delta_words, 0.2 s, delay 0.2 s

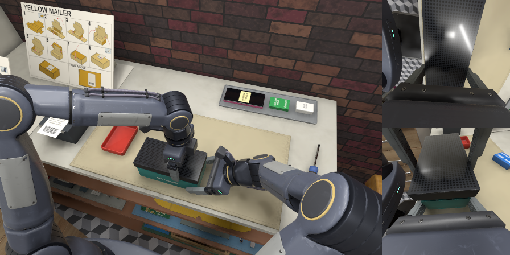R -15 716 372, -78 57 26, 31 0 95, 90. L -54 654 385, 0 100 0, 32 0 95, 96. Base. Camera 1542, -3 79 61, 100 4 0

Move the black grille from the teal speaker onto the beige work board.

R down 2 tipaway 0 close 10 L up 20 tipaway 0 close 10 B500500500
